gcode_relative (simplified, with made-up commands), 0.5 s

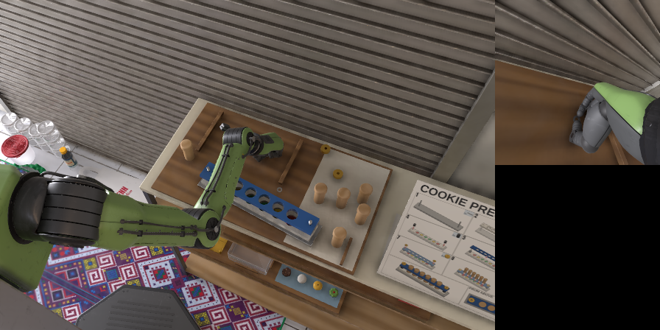R 542 -450 4, 0 0 -100, 65 -76 0, 3, tips 18 34 106, 18 59 107, 6 44 67, -10 42 59. Base. Camera -226 -543 1210, 51 11 -85, 14 -99 -4

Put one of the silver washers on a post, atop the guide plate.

G91 G1 X-7.6 Y20.3 Z28.1 A-0.6 B0.1 C0.5 S0.0
M100 (ring) 0.0 0.0 1.1
